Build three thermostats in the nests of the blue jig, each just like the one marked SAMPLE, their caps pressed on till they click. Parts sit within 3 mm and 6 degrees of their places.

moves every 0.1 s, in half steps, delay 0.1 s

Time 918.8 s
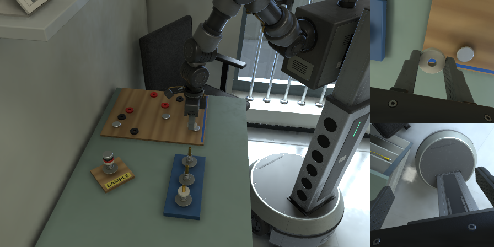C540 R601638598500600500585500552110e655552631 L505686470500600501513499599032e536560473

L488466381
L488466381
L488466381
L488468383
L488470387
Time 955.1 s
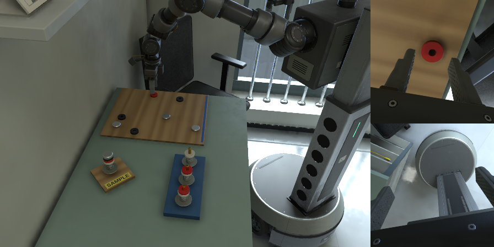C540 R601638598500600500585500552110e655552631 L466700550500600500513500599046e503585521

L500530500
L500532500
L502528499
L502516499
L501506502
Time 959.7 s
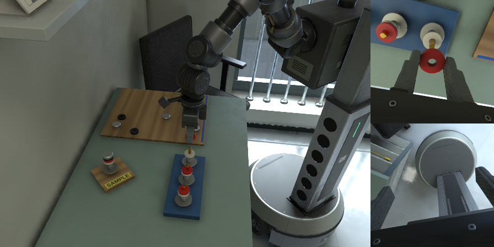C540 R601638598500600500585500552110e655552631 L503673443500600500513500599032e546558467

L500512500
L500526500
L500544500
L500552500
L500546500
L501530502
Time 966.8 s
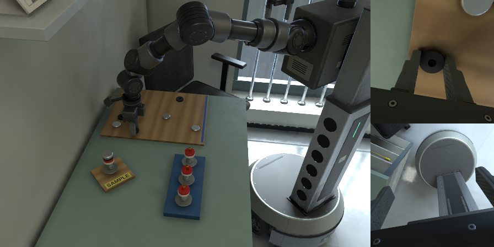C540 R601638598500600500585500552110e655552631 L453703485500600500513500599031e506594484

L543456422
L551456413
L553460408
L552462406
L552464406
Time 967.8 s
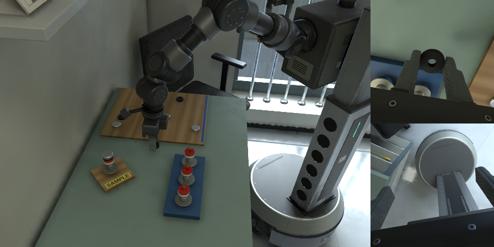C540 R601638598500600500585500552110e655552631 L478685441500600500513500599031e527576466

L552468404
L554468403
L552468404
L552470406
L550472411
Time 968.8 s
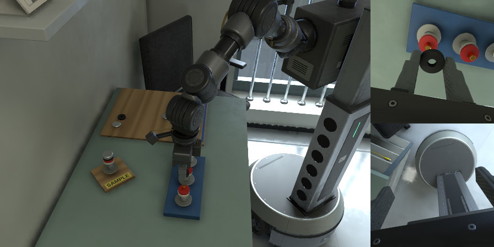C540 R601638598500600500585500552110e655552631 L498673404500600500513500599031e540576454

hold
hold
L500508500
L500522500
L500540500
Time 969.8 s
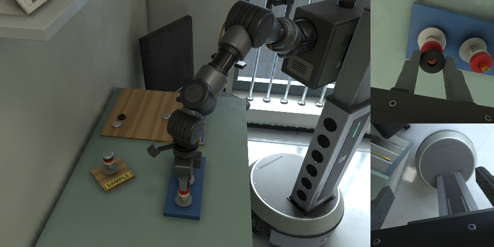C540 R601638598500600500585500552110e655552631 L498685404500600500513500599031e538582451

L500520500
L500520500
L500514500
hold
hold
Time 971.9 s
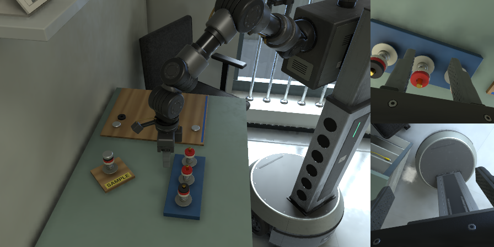C540 R601638598500600500585500552110e655552631 L482681431500600499499501600045e531575463

L440508603502482499500
L439510604501482502500
L439510606501480502500
L441510605500480500500
L442512603500480500500
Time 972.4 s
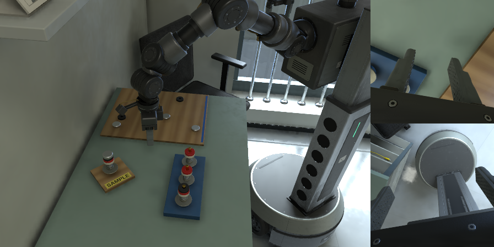C540 R601638598500600500585500552110e655552631 L467683457500600500483500599045e522577472

L440516603500482500500
L440516603500482500500
L440518601500482500500
L440520603501482502500
L440522603501482502500
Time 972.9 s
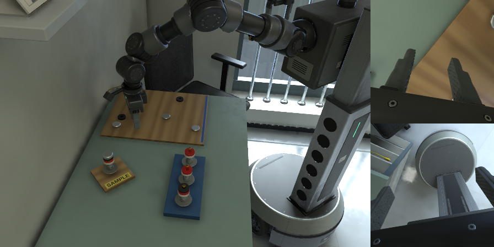C540 R601638598500600500585500552110e655552631 L450688484500600499466501594045e510585484

L441524605501484502500
L442526603503486501500
L446532595503488501500
L452536584501490502500
L469536559500492500500
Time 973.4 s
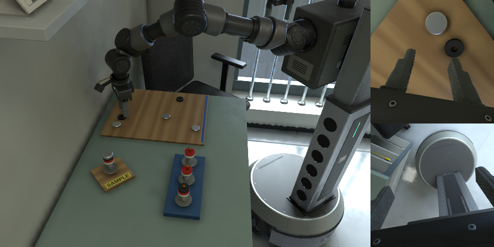C540 R601638598500600500585500552110e655552631 L438695505500600499456501590045e500597502

L481530535
L492518514
hold
L500498500501500502500
hold
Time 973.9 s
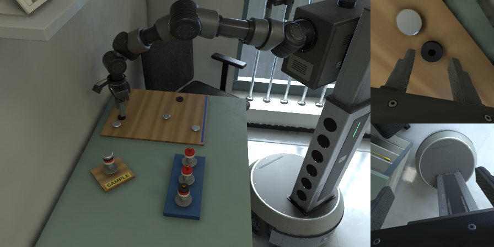C540 R601638598500600500585500552110e655552631 L436699509500600500455500589045e498602507

hold
L500512500
L502526499
L502536499
L500532500
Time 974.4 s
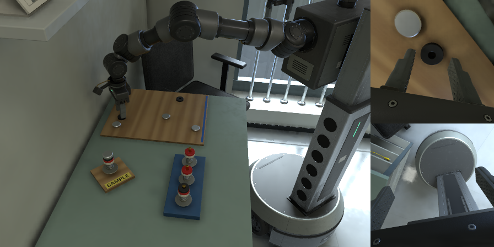C540 R601638598500600500585500552110e655552631 L436703509500600500454500589045e497605507

L500522500
hold
hold
hold
L500500500500500500480
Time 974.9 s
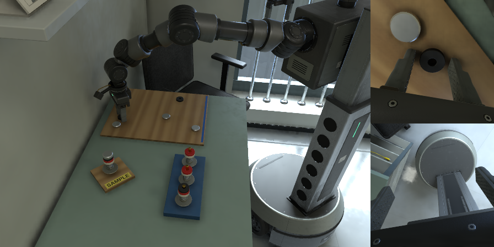C540 R601638598500600500585500552110e655552631 L436706509500600500455500589045e497607507

hold
hold
hold
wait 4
L506488493500502500500
L515478482500504500500
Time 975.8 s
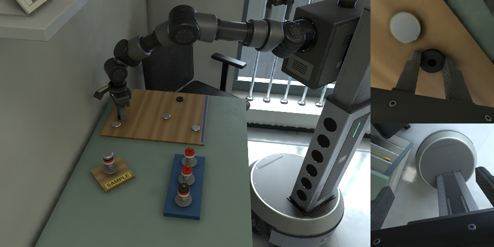C540 R601638598500600500585500552110e655552631 L436706509500600500455500589030e497606506

L531464458500506500500
L549458437500510500500
L562456419500514500500e539432421
L569458410500518500500e546430423
L571458405499518498500e551430432
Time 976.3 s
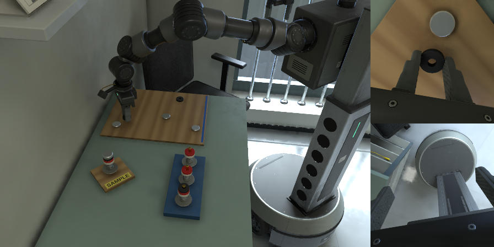C540 R601638598500600500585500552110e655552631 L446698496499600500462500593030e505592490

L573462404499518498500
L572462402499520498500
L571464403499522498500
L572466402500522500500
L572466402500522500500
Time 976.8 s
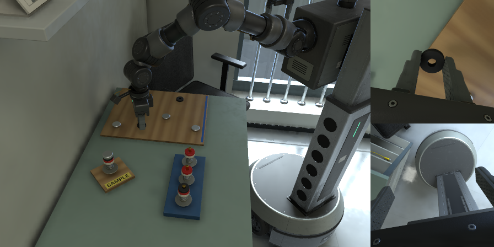C540 R601638598500600500585500552110e655552631 L465688470500600500481500598030e518578476

L571468405500522500500
L571468405499522498500
L571468403499520498500
L571468403499520498500e542468482
L571468403498520501500e539472485
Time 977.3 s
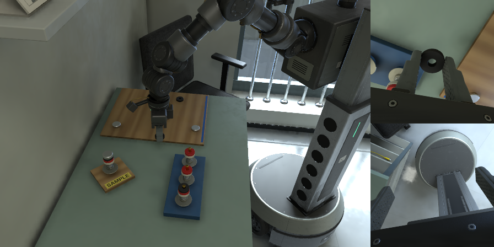C540 R601638598500600500585500552110e655552631 L483680447500600500499500600030e531569469

L571470405498518501500
L569472410500516500500
L561474417500512500500
L546480436499508498500
L531488458499506498500
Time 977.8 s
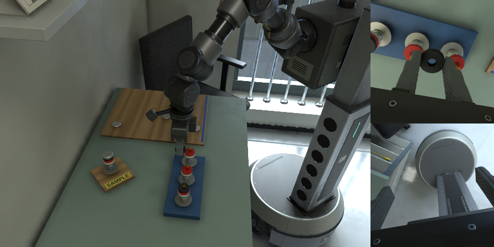C540 R601638598500600500585500552110e655552631 L498674427499600500511500599030e540565464

L515494482
hold
hold
L500500500
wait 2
L501510502
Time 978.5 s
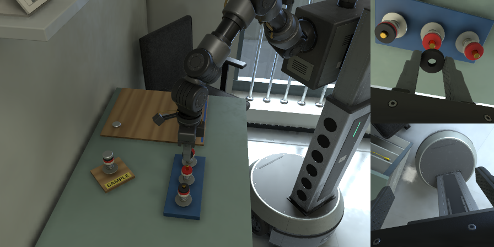C540 R601638598500600500585500552110e655552631 L501673423500600500513500599030e541565463

L501522502
L500540500
L500550500
L500544500
L500530500
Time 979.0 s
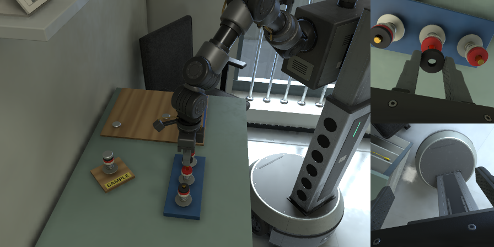C540 R601638598500600500585500552110e655552631 L501682423500600500513500599030e538570460

L500520500
L501518502
L501520502
L500520500
hold
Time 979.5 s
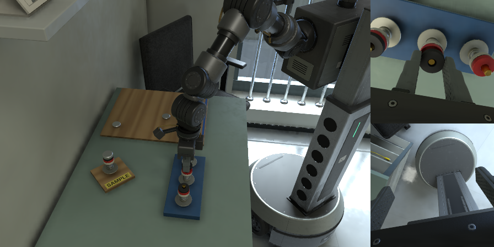C540 R601638598500600500585500552110e655552631 L500687424500600500513500599030e537573459

L502504499
hold
hold
hold
L500500500500500500512
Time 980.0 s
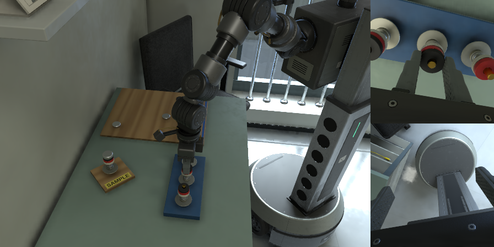C540 R601638598500600500585500552110e655552631 L501688423500600500513500599030e537574459

hold
hold
hold
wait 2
L500486500
L500474504500500500503
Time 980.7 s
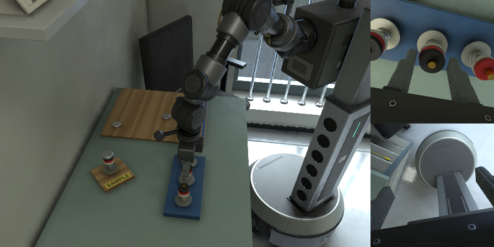C540 R601638598500600500585500552110e655552631 L500688423500600500513500599042e537573459

L501466519
L501468542
L498476573
L494486598
L496494615
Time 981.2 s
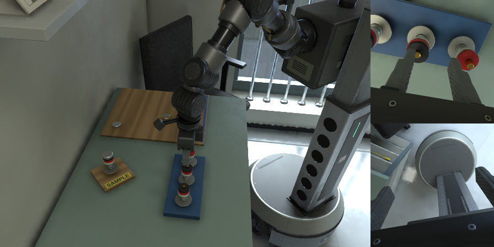C540 R601638598500600500585500552110e655552631 L500681436500600500513500599045e538565466

L495498619
L497502617
L495506619
L495508619
L495508619
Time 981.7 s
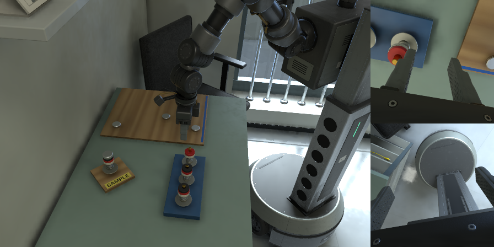C540 R601638598500600500585500552110e655552631 L499682462500600500513500599045e535559476

L497510618
L497512617
L497514617
L495514617e465506549
L497516617e462510553
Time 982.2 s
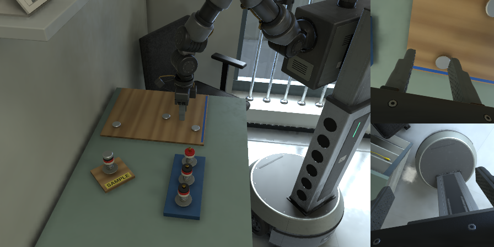C540 R601638598500600500585500552110e655552631 L497685494500600499513500599045e528560486

L496518615e461514555
L497520617e457520557
L496522615e457524563
L497526617e458528569
L495528613e459530573
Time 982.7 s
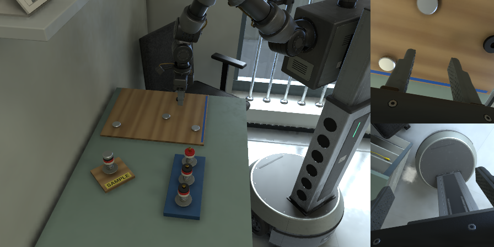C540 R601638598500600500585500552110e655552631 L496690523500600499513501599045e517565502

L495532606e461534574
L496536591e463542556
L498536563e467546527
L498528535e476536509
L500516513
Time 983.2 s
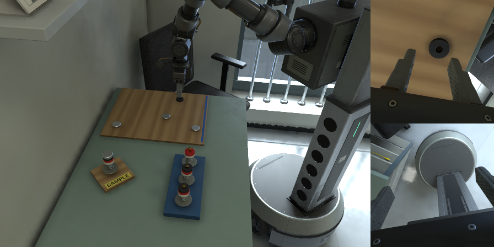C540 R601638598500600500585500552110e655552631 L495698542500600499513501599045e509574514

hold
L501500502501500502500
hold
hold
hold
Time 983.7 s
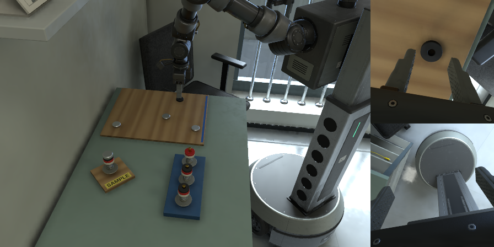C540 R601638598500600500585500552110e655552631 L495699543500600500513500599045e508575514

hold
L501512497
L501526497
L499534498
L498532501
L498522501
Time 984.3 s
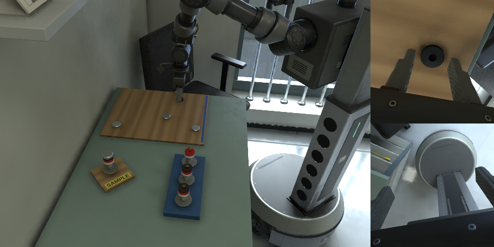C540 R601638598500600500585500552110e655552631 L495705542500600500513500599045e505580515

L502510499
L503502501
hold
L500500500
L500500500500500500481
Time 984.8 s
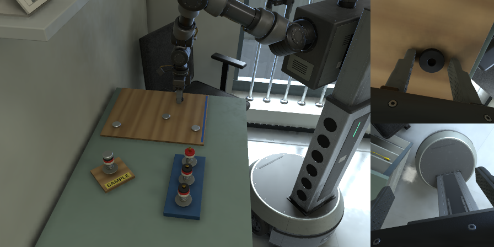C540 R601638598500600500585500552110e655552631 L495706543500600500513500599045e505581515

hold
hold
hold
hold
L500500500500500500493
L500500500500500500504
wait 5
L501490491
L501478480
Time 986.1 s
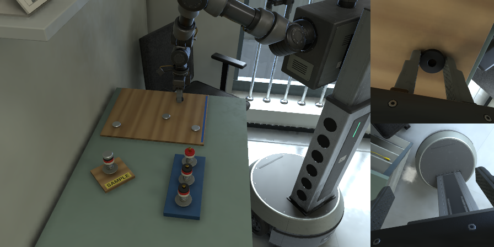C540 R601638598500600500585500552110e655552631 L495706542500600500513500599032e505580515

L505466456
L506460431
L508458407e539458426
L508458397e545454426
L508460390e551454430
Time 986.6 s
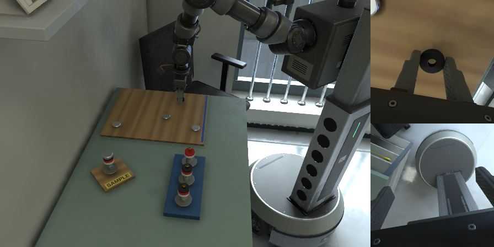C540 R601638598500600500585500552110e655552631 L496697524500600500513500599032e513571499

L509462392e551458436
L510464390e553462442
L508464390e553462448
L509466388e553468453
L507466388e552472457
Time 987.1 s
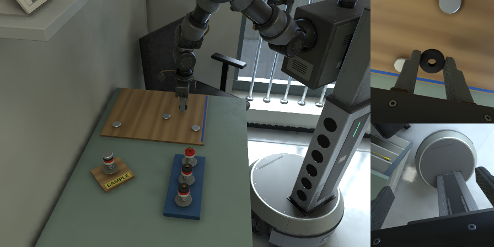C540 R601638598500600500585500552110e655552631 L499688498500600500513500599032e526562485

L507468388e551476460
L509468388e547480465
L510468390
L509468388
L509470388
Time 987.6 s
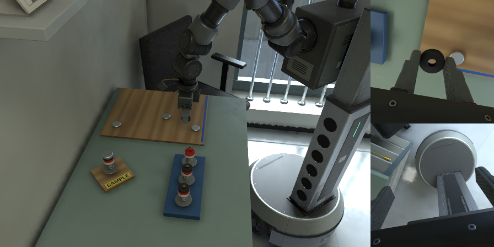C540 R601638598500600500585500552110e655552631 L501681473500600500513500599032e538557475

L508470390
L508472397
L507476405
L506482430
L503488456
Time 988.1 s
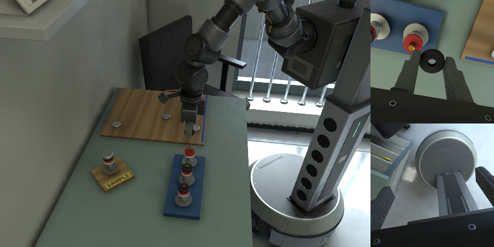C540 R601638598500600500585500552110e655552631 L503674447500600500513500599032e544557469

L501494480
L500498494
hold
hold
L500508500
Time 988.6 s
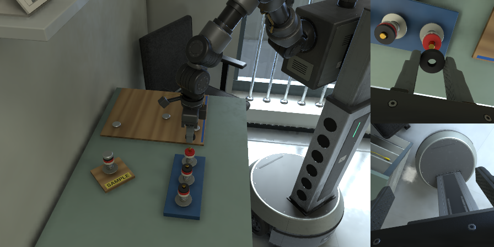C540 R601638598500600500585500552110e655552631 L503673443500600500513500599032e545558468

L500520500
L500540500
L500550500
L500544500
L502532499
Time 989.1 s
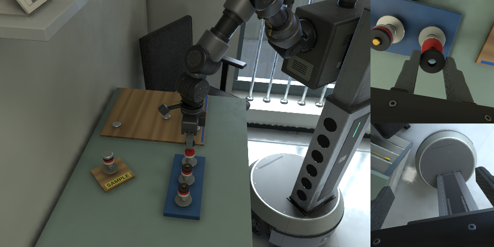C540 R601638598500600500585500552110e655552631 L503683443500600500513500599032e541563465

L502522499
L503518501
L501518502
L500518500
L500514500
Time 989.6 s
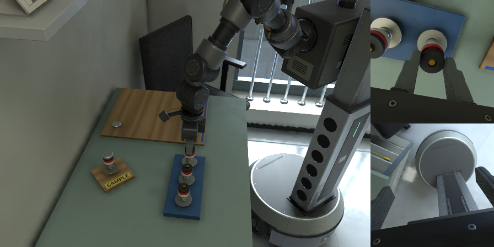C540 R601638598500600500585500552110e655552631 L503688443500600500513500599032e539566463

hold
hold
hold
L500500500500500500510
hold
hold
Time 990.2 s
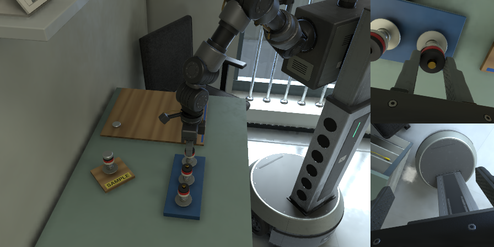C540 R601638598500600500585500552110e655552631 L503688443500600500513500599041e539567463

L501498502
hold
hold
hold
L500486500
L501472504500500500503
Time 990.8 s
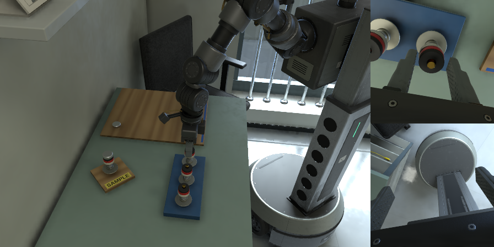C540 R601638598500600500585500552110e655552631 L503688443500600500513500599042e539566463

L504464522
L509466548
L515480580
L518498606
L519516619
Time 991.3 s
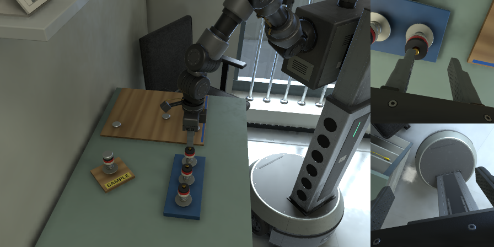C540 R601638598500600500585500552110e655552631 L505681454500600500513500599045e541559469

L518526617
L517536615
L518544611
L516552601
L514558584e437546521
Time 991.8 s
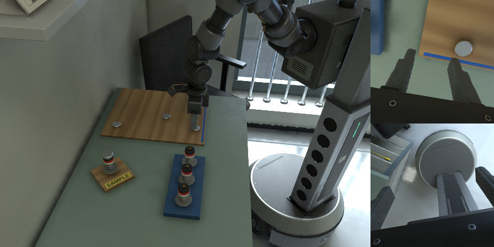C540 R601638598500600500585500552110e655552631 L509691485500600499513501599045e531563476

L510552556
L504540528
L502522510
hold
hold
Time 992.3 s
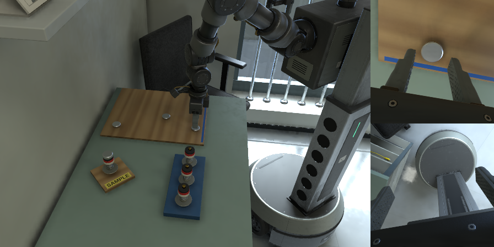C540 R601638598500600500585500552110e655552631 L510699493500600500513500599045e523570477

hold
hold
L500512500
L500526500
L502534499
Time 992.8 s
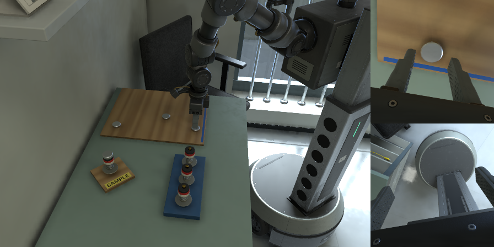C540 R601638598500600500585500552110e655552631 L510701493500600500513500599045e522572477

L499532498
L500522500
L500510500
hold
hold
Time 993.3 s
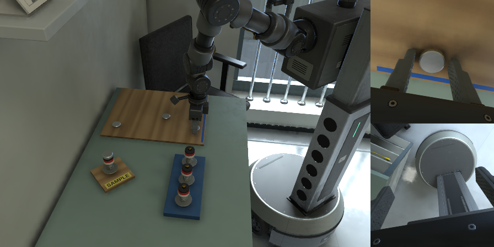C540 R601638598500600500585500552110e655552631 L510706493500600500513500599045e519577476

L500500500500500500481
hold
hold
hold
hold
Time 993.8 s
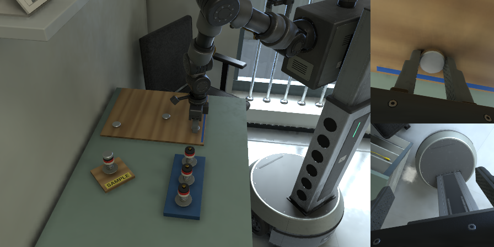C540 R601638598500600500585500552110e655552631 L510706493500600500513500599032e519577476

hold
L501486497
L500470489
L496450465
L491436437
L488432415
L486438400
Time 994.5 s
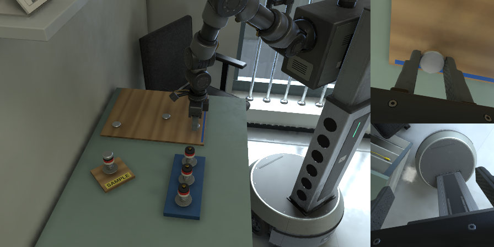C540 R601638598500600500585500552110e655552631 L509696484500600500513500599032e529565475

L484444393
L482448389
L484454389
L484458389
L485460384
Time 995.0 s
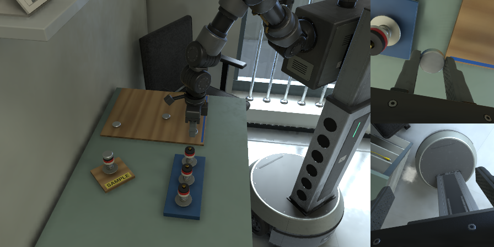C540 R601638598500600500585500552110e655552631 L506683458500600500513500599032e540560469

L483462385
L483466385
L483468385
L484472382
L482476383
